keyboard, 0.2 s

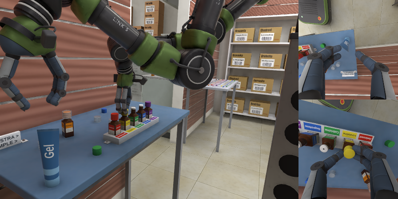R -87 203 734, -1 100 -6, -22 -6 -97, 18, tips 0 -17 144, 12 18 146, -12 18 146. L -217 93 385, 5 100 5, -68 7 -73, 34, tips 0 26 146, 12 -25 147, -12 -25 147. Base. Camera 1091, 1 22 98, 100 -4 0

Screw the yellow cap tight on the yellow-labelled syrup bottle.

R> e1 z3 thumb 0 -5 1 index 0 4 1 middle 0 4 1
